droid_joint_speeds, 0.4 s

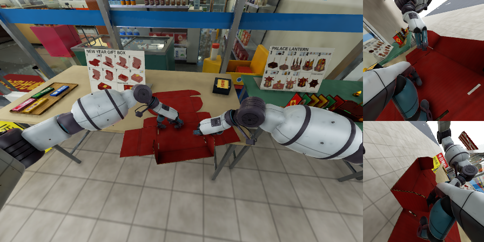R joints 83 61 -67 127 71 -50 -36, 594 -125 844, 38 0 -92, -1 100 0, 12, tips 24 36 133, 27 82 135, 8 55 91. L joints 88 44 -69 102 92 -63 -41, 667 64 802, -1 -2 -100, -1 100 -2, 29, tips 24 -24 133, 25 -91 135, 9 -54 93. Torso joints 396. Base. Head 0 48. Camera 226 0 1345, 67 0 -74, 0 -100 0

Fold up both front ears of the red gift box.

[0.10, 0.01, 0.08, 0.06, 0.11, -0.11, 0.04, 0.90, 0.000, 0.000, 0.000, 0.000, 0.000, 0.000, 0.000, -0.002, 0.002, 0.00, 0.00, 0.00, 0.01, 0.00, 0.00, 0.00, 0.72, 0.000, 0.000, 0.000, -0.003, -0.001, 0.000, 0.000, 0.000, 0.000, 0.000, 0.000, 0.000, 0.000, 0.00, 0.00]
